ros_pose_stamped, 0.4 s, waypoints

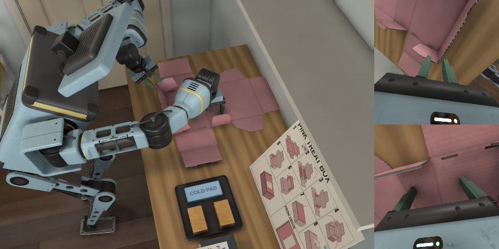R 630 -32 15, 1 -1 -100, -100 -10 -1, 107. L 429 115 87, 45 5 -89, -84 -33 -44, 28. Base. Camera 447 -999 1271, 6 59 -80, 99 -13 -3
right_pose: {position: {x: 0.6299, y: -0.0322, z: 0.0152}, orientation: {x: -0.740, y: 0.672, z: -0.007, w: 0.000}}
right_gripper: {position: 0.1066}
left_pose: {position: {x: 0.4295, y: 0.1149, z: 0.0866}, orientation: {x: -0.798, y: 0.557, z: -0.174, w: 0.153}}
left_gripper: {position: 0.0281}
base: {forward: 0.0000, left: 0.0000, turn_left: 0.000}

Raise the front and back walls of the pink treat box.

right_pose: {position: {x: 0.6299, y: -0.0311, z: 0.0021}, orientation: {x: -0.741, y: 0.671, z: -0.019, w: 0.008}}
right_gripper: {position: 0.1079}
left_pose: {position: {x: 0.4573, y: 0.1170, z: 0.0868}, orientation: {x: -0.814, y: 0.528, z: -0.188, w: 0.150}}
left_gripper: {position: 0.0686}
base: {forward: -0.0001, left: -0.0001, turn_left: 0.000}
